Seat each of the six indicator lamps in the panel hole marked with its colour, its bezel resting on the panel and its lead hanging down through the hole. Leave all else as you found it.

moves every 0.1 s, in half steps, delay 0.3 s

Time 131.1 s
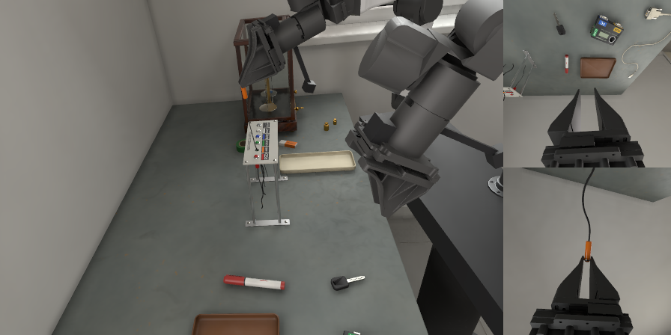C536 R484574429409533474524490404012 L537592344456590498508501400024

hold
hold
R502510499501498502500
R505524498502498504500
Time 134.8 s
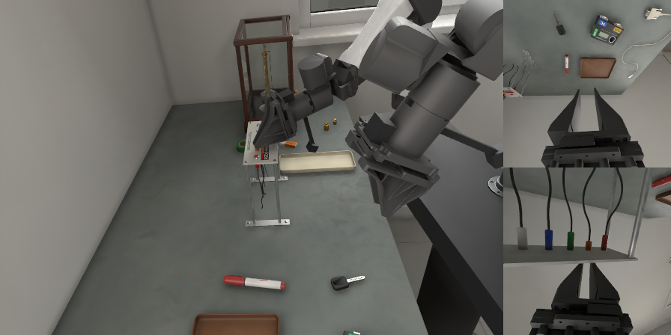C536 R488613429408525471529496404012 L537592344456590498508501400024

hold
hold
R502504499501500497510
hold
hold
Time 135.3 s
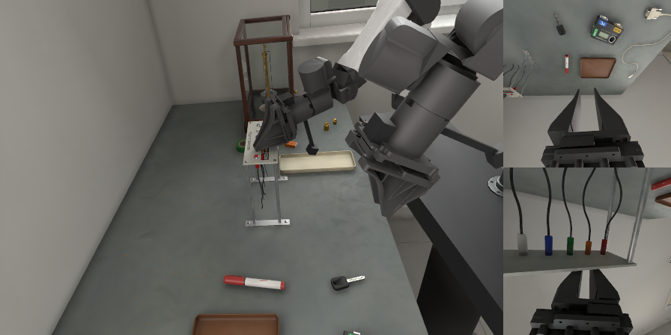C536 R488615429408525471529495404012 L537592344456590498508501400024

hold
hold
hold
hold
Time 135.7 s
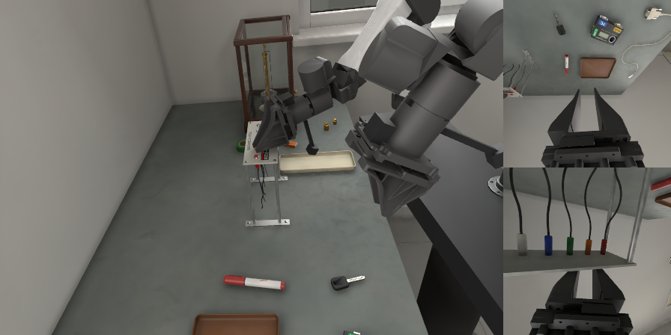C536 R488615429408526471529495404022 L537592344456590498508501400024

hold
hold
R501504502499500498503
R508496503501500497500
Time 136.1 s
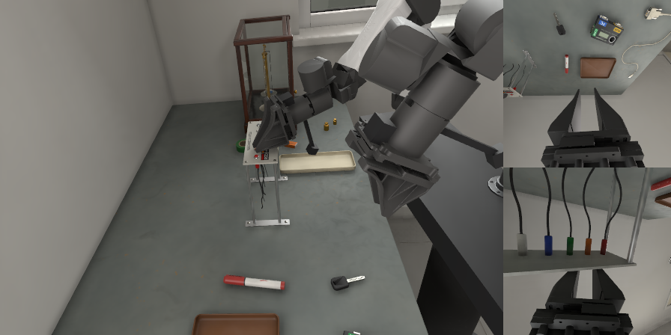C536 R488615429408525471529495404022 L537592344456590498508501400024

R518484505503500492510
R534462511504500485500
R552444514504500480512
R574436519506500475500
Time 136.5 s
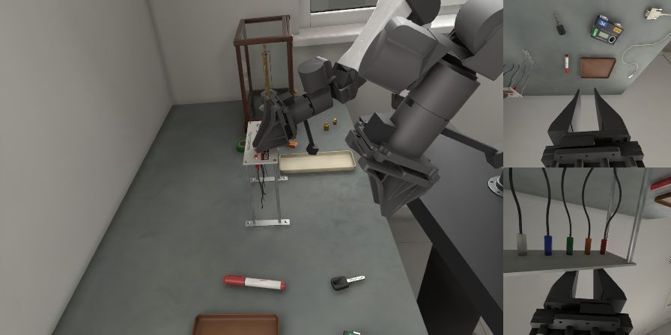C536 R488614429408526471529495404025 L537592344456590498508501400024

R589438523507500473503
R596444527507500473500
R591454527507500477500
R579462526506500480500
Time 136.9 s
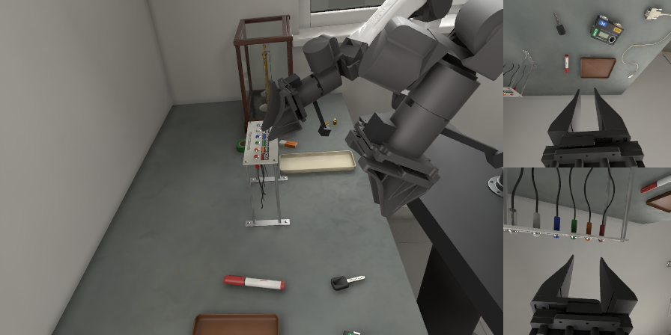C536 R497605431412537471529495404047 L537592344456590498508501400024

R564470522506502484500
R542482516505502487500
R524492509505502491500
R511496504
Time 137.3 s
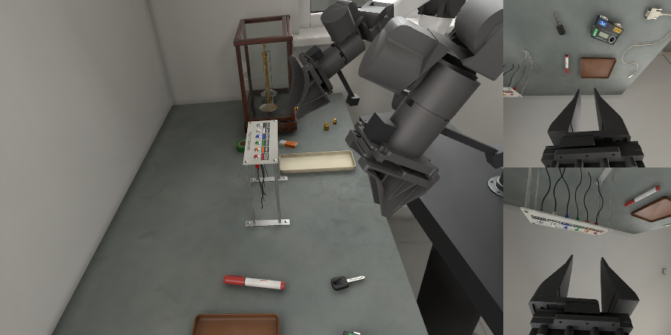C536 R514596436419552473529495404050 L537592344456590498508501400024

hold
R501500502499500498500
hold
hold
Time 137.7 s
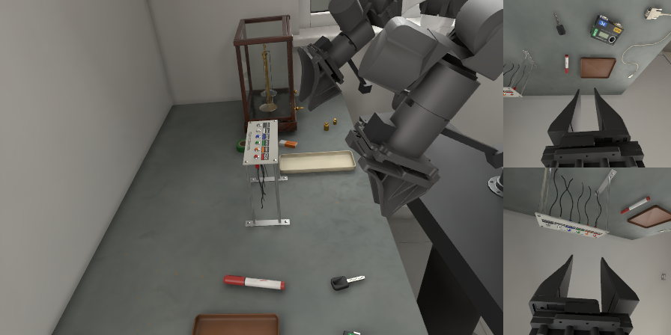C536 R519593438422557475528496404050 L537592344456590498508501400024

hold
R500500500
hold
hold
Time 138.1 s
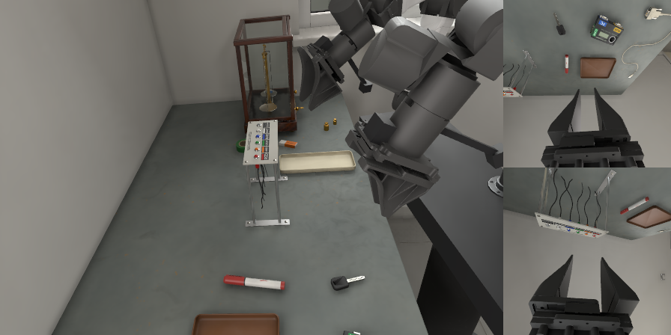C536 R519593438422558475528496404050 L537592344456590498508501400024

hold
hold
hold
hold
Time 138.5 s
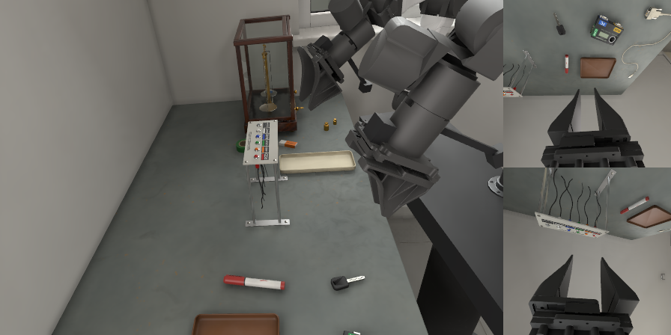C536 R519593438422558475528496404050 L537592344456590498508501400024

hold
hold
hold
hold
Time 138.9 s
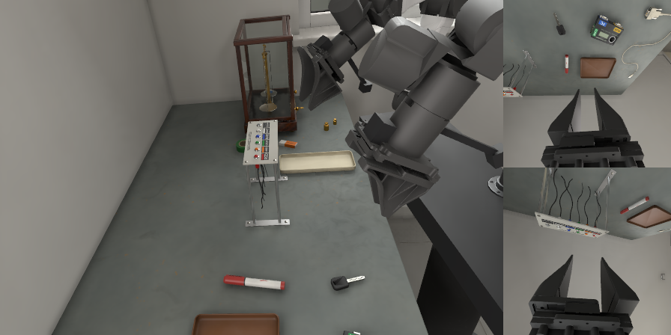C536 R519593438422558475528496404050 L537592344456590498508501400024

done
